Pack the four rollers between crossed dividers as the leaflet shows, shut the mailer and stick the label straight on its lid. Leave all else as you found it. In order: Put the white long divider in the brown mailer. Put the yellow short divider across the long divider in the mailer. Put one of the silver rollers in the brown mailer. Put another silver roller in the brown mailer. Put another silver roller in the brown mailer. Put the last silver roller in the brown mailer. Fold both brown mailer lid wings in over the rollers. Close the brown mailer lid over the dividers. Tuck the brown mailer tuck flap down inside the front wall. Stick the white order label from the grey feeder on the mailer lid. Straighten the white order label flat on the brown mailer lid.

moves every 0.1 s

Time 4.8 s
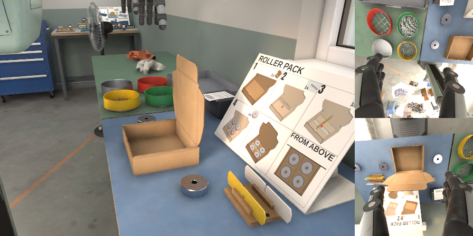C523 R484514451500600499470501595126t500425645i523574647m500574647r477574647e491425377 L458510534499600499530500405126t500576645i523426647m500426647r477426647e385423540

hold
R499499497 L499498497
L499499499500499500500
L498500501500498500500
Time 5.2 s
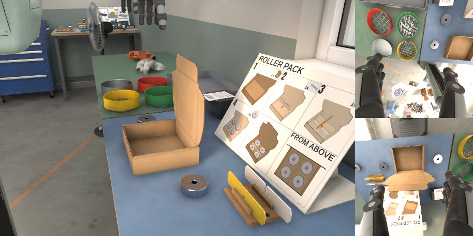C523 R484514451500600500470500595126t500425645i523574647m500574647r477574647e491425377 L458510533499600500531500405126t500576645i523426647m500426647r477426647e385423540

L497500503499496499500
L495499503499494499500
L494498503499492499500e493501500
L493498504499491498500e491501500
